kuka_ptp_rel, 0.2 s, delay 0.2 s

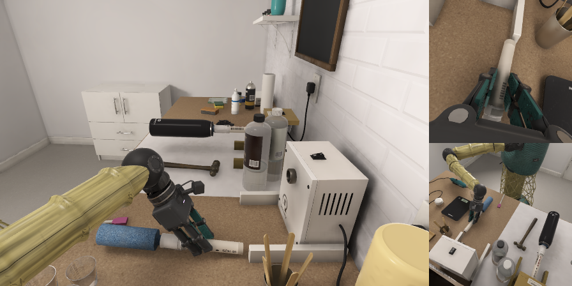R joints 146 101 29 120 50 79 72, 588 -656 44, 36 -36 -86, -70 -71 0, 25. Torso joints 632. Camera 347 -1000 504, 58 70 -43, 77 -64 -1

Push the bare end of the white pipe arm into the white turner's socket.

PTP_REL {A1 0.19, A2 0.02, A3 -0.07, A4 -0.06, A5 0.06, A6 0.07, A7 -0.11}
GRIP(0.0)
SET_torso({t1 18.9})
